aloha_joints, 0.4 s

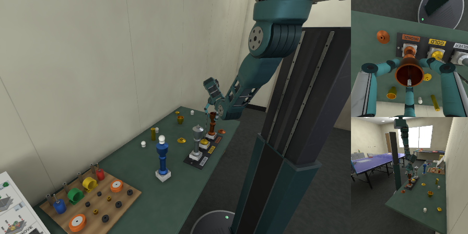R joints 92 22 84 -35 -87 -121, 2 -451 182, 0 0 -100, 91 42 0, 50, tips 0 -33 152, 29 17 152, -28 16 152. Torso joints 839. Base. Camera 463 454 697, -19 -86 -47, -98 21 1
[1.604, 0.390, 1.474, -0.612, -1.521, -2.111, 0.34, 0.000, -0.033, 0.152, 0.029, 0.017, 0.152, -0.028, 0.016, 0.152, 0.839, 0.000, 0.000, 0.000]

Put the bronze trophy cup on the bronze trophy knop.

[1.604, 0.385, 1.443, -0.615, -1.489, -2.088, 0.24, 0.000, -0.024, 0.149, 0.017, 0.010, 0.148, -0.016, 0.010, 0.147, 0.839, 0.000, 0.000, 0.000]
